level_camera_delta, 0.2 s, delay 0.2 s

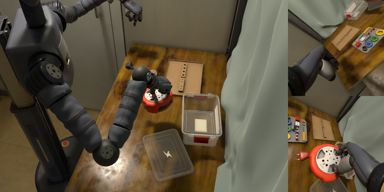R 34 925 900, 0 100 0, 76 0 65, 14, tips 14 27 124, 18 67 125, 6 45 63, -10 43 56, -22 42 51. L -85 900 1446, 0 100 0, -90 0 44, 0, tips 21 -44 80, 17 -47 124, 6 -43 75, -10 -40 66, -22 -38 60. Base. Camera 1123, -3 72 70, 100 4 0

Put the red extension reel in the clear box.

R540459485503525503486t506532487i502468486r500500500l500500500 L500500500t500499500i500499500m500500500r500500500l500500500 B500500500
